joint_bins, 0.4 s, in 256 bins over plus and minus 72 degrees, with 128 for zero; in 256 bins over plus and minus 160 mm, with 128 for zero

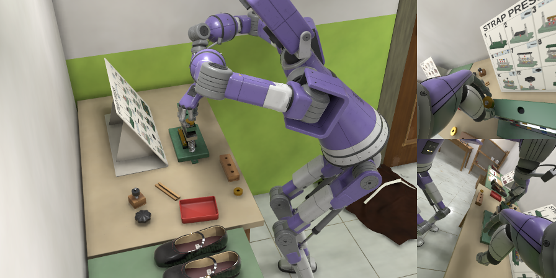R joints 103 72 -67 113 116 -74 -53, 421 -220 142, 0 0 -100, 0 100 0, 49, tips 15 15 124, 24 79 126, 7 79 126, -10 40 66. L joints 143 12 -107 110 85 -102 145, 465 26 159, 0 0 -100, -63 -78 0, 26, tips 16 -26 125, 25 -66 126, 6 -68 126, -10 -40 66. Torso joints 366. Base. Camera 335 1490 1155, 4 -80 -59, -100 -2 -3

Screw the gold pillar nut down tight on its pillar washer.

128 128 128 128 128 128 128 131 128 128 128 128 128 128 128 128 128 128 128 128 131 150 126 153 98 160 73 19 129 117 124 127 135 126 128 134 125 128 128 126 129 128 128 128
